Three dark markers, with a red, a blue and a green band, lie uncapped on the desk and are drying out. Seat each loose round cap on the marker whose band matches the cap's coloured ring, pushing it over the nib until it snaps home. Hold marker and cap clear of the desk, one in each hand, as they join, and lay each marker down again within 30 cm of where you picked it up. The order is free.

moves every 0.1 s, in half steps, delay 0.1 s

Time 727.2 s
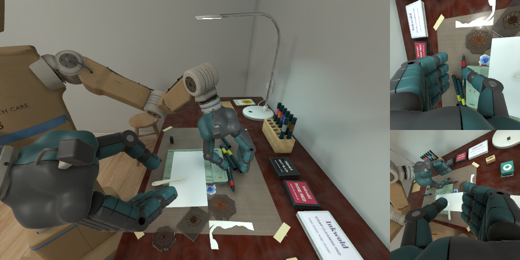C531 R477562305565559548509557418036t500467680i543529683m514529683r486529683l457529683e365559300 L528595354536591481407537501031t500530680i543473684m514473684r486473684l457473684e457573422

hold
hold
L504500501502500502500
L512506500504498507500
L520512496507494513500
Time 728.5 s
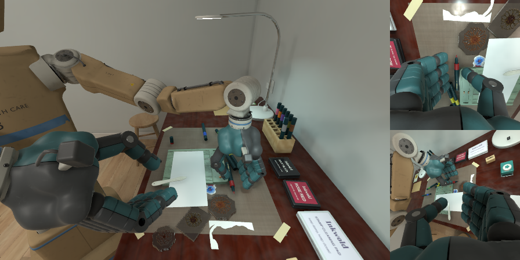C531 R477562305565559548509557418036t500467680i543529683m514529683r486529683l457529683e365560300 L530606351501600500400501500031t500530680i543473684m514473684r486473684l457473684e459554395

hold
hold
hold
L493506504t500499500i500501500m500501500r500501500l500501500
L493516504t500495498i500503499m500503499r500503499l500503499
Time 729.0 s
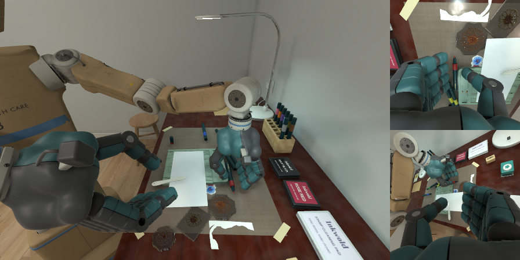C531 R477562305564559549509557419036t500467680i543529683m514529683r486529683l457529683e365560300 L529606351500600500400500500031t500530680i543473684m514473684r486473684l457473684e459554395

L493528504t500499500i500501500m500501500r500501500l500501500
L492536502500498500500t500494498i500503499m500503499r500503499l500503499
L490534502t500491497i500504499m500504499r500504499l500504499
L490526502t500501501i500500501m500500501r500500501l500500501
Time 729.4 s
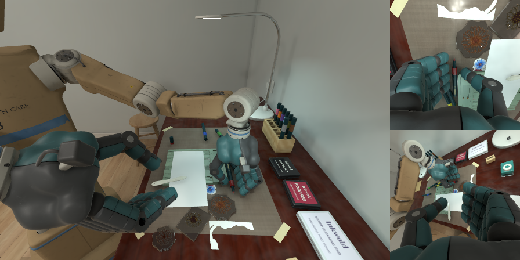C531 R478562305564559548509557418036t500467680i543529683m514529683r486529683l457529683e365560300 L529614351500600500400500499026t500527679i543475683m514475683r486475683l457475683e458556395

L493514504i500499501m500499501r500499501l500499501
L493504504
Li500499500m500499500r500499500l500499500
hold
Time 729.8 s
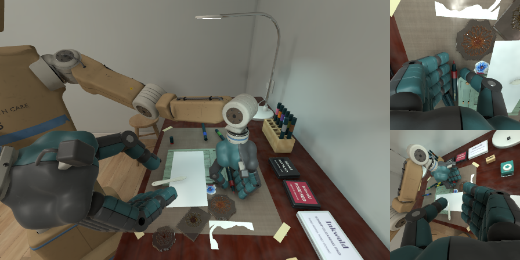C531 R477562305565559548509557418036t500467680i543529683m514529683r486529683l457529683e365559300 L529617351500600500400500499025t500526679i543476684m514476684r486476684l457476684e458558395

Lt500503501
L493500504t500504502
hold
Lt500500501i500502500m500503500r500503500l500503500
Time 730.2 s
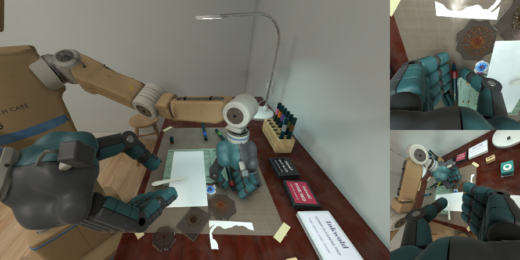C531 R477562305564559549509557419036t500467680i543529683m514529683r486529683l457529683e365559300 L529616351500600500400500499026t500527680i543475683m514475683r486475683l457475683e458558395

L493500504t500497501i500505500m500505500r500505500l500505500
L493498504t500496500
L493496504t500496500i500505500m500505500r500505500l500505500
Lt500495500i500504500m500504500r500504500l500504500
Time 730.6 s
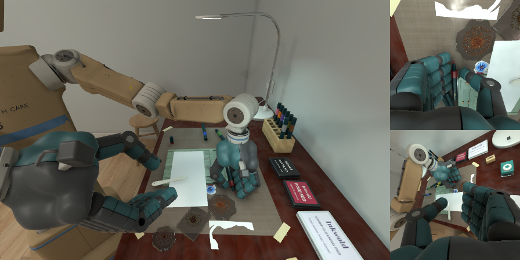C531 R477562305564559549509557419036t500467680i543529683m514529683r486529683l457529683e365559300 L529616351500600500400500499020t500525680i543479683m514479683r486479683l457479683e458557395

Lt500498500i500501500m500501500r500501500l500501500
Lt500496499i500501500m500501500r500501500l500501500
Lt500496499i500502500m500502500r500502500l500502500
hold
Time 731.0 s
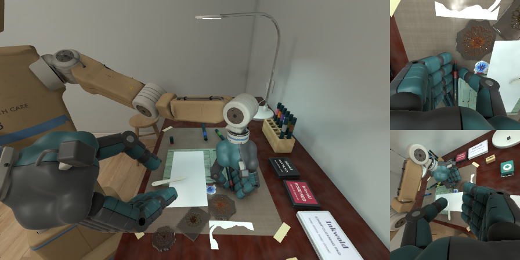C531 R478562305564559549509557418036t500467680i543529683m514529683r486529683l457529683e365559300 L529616351500600500400500499014t500522680i543482683m514482683r486482683l457482683e458558395

L494494499t500497499
L495494493t500497499
L497494486
L498494482i500501499m500501499r500501499l500501499e497436452
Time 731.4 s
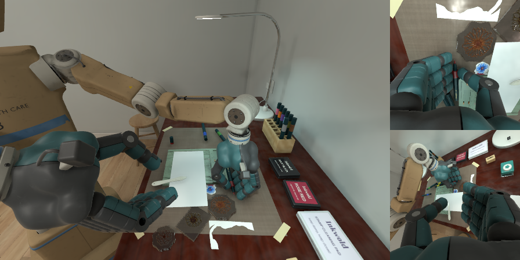C531 R478562305564559548509557418036t500467680i543529683m514529683r486529683l457529683e365559300 L529616350500600500400500499011t500520679i543483684m514483684r486483684l457483684e458556394

L493494485500500502500e492422449
L485494495e495426454
L497470486496502493500m500501500r500501500l500501500e491420463
R496494503500500498500 L483494507500500498500e494452481
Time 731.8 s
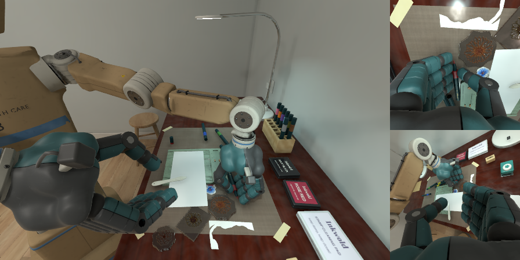C531 R478562305565559548509557419036t500467680i543529683m514529683r486529683l457529683e365560300 L531616346499600500400499499010t500519679i543484683m514484683r486484683l457484683e457543385

L473508520t500498500
L479510518502498502500t500502502i500499501m500499501r500499501l500499501
Lr500498501
R494496501 Lt500506501i500496500m500496500r500495500l500496500
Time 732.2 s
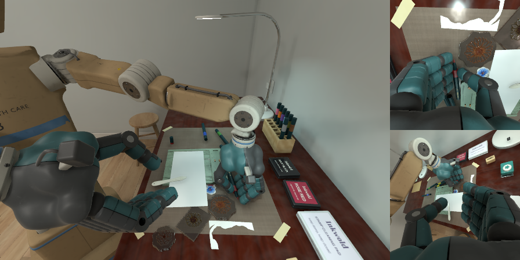C531 R478562305565559548509557418036t500467680i543529683m514529683r486529683l457529683e365560300 L531616346499600500400499499010t500519680i543483683m514483683r486483683l457483683e456536382

Lt500511501i500491500m500491500r500489500l500491500e502538510
L477506517502498502500t500511500i500492500m500492500r500491500l500492500e503576528
L484496509500500498500t500506500r500495500
hold
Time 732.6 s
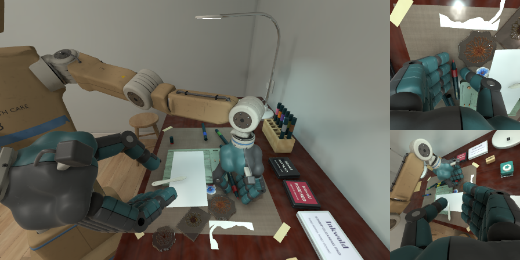C531 R477562305565559548509557418036t500467680i543529683m514529683r486529683l457529683e365560300 L530616347499600501400499498026t500527680i543476683m514476683r486476683l457476683e457544385

hold
L481496508
hold
hold
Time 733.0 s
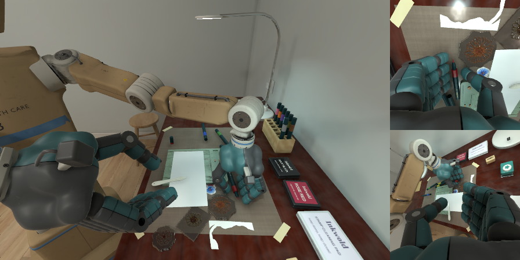C531 R477562305565559548509557418036t500467680i543529683m514529683r486529683l457529683e365560300 L530616346499600500400499499028t500528680i543475684m514475684r486475684l457475684e457547387

L486496513
L487496519500498498500
L485496527499498496500
L483496530
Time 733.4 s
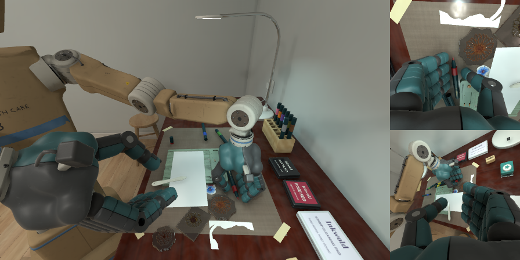C531 R478562305565559548509557418036t500467680i543529683m514529683r486529683l457529683e365560300 L530616349501600500400501498028t500529680i543475684m514475684r486475684l457475684e458556393

L486498523
L488498511
L491498506500500500500
hold
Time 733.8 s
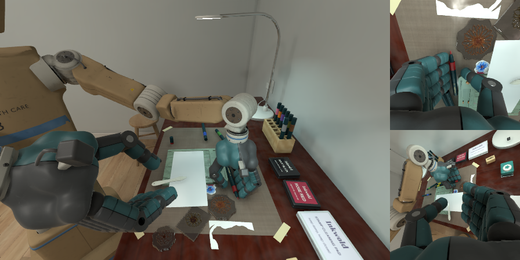C531 R477562305565559548509557418036t500467680i543529683m514529683r486529683l457529683e365560300 L529616352501600500400501498028t500528680i543475684m514475684r486475684l457475684e458560396

hold
L497500505500496500500t500497500i500503500m500503500r500503500l500503500
L499502504500494500500t500495500i500505500m500505500r500505500l500505500
L499508504500494500500i500505500m500505500r500505500l500505500
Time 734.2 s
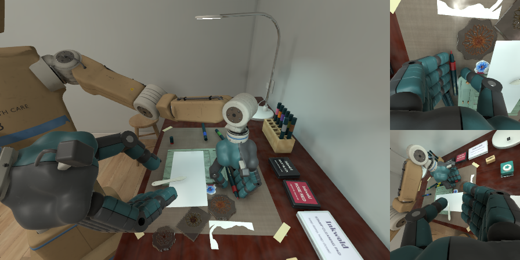C531 R477562305565559548509557418036t500467680i543529683m514529683r486529683l457529683e365560300 L529616352500600500400500496026t500528680i543476684m514476684r486476684l457476684e458559396

L499516504500496500500t500495500i500505500m500505500r500505500l500505500
L497518505t500495500i500505500m500505500r500505500l500505500
L497520505i500505500m500505500r500505500l500505500
Li500505500m500505500r500505500l500505500
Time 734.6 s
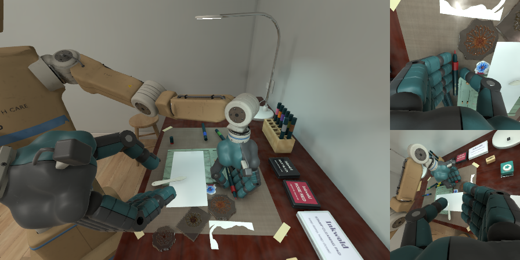C531 R477562305565559548509557418036t500467680i543529683m514529683r486529683l457529683e365560300 L529616352499600499400499494017t500525680i543482683m514482683r486482683l457482683e458556394

Lt500496500i500505500m500505500r500505500l500505500
Lt500499500i500505500m500505500r500505500l500499500
Lt500501500i500505500m500505500r500500499l500499500
Li500505500m500505500r500499500
Li500505500m500505500
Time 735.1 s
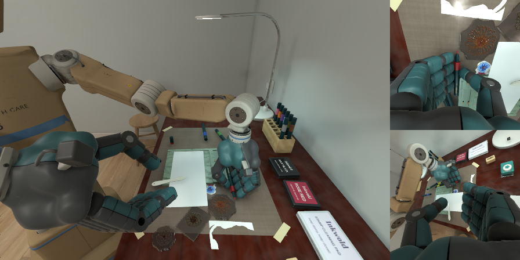C531 R477562305565559548509557418036t500467680i543529683m514529683r486529683l457529683e365560300 L530616352500600500400500495012t500525680i543487684m514487684r486487684l457487684e458555394

Lt500501501i500505500m500505500
Li500505500m500505500
Lt500498499i500502499m500502499r500502499l500502499
L491518504t500489497i500505498m500505498r500505498l500505498
L491514504t500481493i500509497m500509497r500509497l500509497
L491510504t500479491i500509496m500509496r500509496l500509496
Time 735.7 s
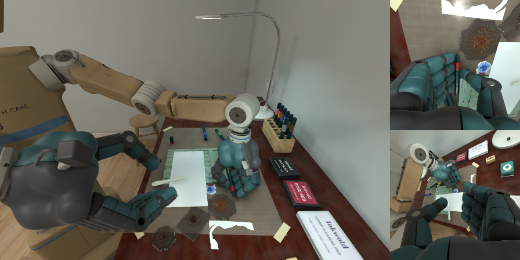C531 R477562305565559548509557418036t500467680i543529683m514529683r486529683l457529683e365560300 L530617352500600500400500495009t500524679i543489683m514489683r486489683l457489683e458556394

L491506504t500480492
L491502504m500509496
L489500504l500508497
hold
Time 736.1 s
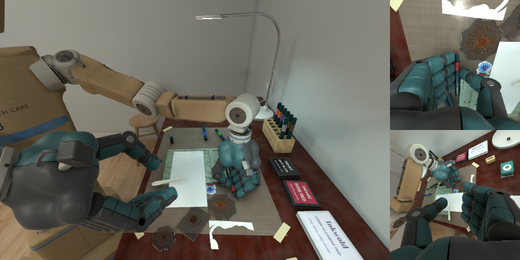C531 R478562305565559548509557418036t500467680i543529683m514529683r486529683l457529683e365560300 L531617352500600500400500495008t500523679i543489683m514489683r486489683l457489683e458556394

L491498504
hold
L491494504
L491490504
